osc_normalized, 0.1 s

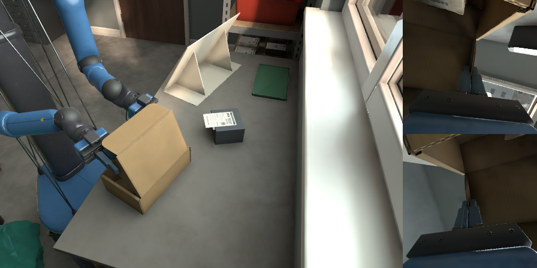R 595 -108 160, 97 -10 -22, 11 99 4, 6. L 598 108 162, 97 8 -23, -9 100 -3, 6. Base. Camera 1038 -349 738, -40 59 -71, 83 56 0

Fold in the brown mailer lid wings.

[-0.020, 0.002, -0.022, -0.001, -0.064, 0.000, 1.00, -0.022, -0.001, -0.024, 0.000, -0.069, -0.001, 1.00, 0.000, 0.000, 0.000]
